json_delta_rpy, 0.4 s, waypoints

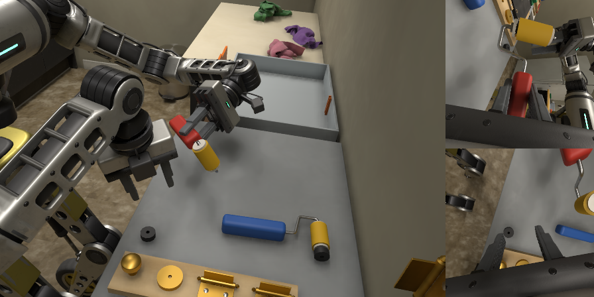R 409 -95 973, 9 25 -96, 82 53 22, 52. L 435 64 972, -40 -85 -33, -47 -12 88, 28. Base. Camera 587 -510 1395, -11 79 -60, 98 19 7

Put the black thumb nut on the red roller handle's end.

{"right": {"position": {"x": -4.2, "y": -23.6, "z": -69.6}, "rotation": {"roll": -14.0, "pitch": 5.2, "yaw": 14.2}}, "left": {"position": {"x": 0.0, "y": 0.1, "z": 0.3}, "rotation": {"roll": -0.1, "pitch": 0.0, "yaw": 0.0}, "grip": 0.00}, "base": {"forward": -0.1, "left": 0.0, "turn_left": 0.0}}
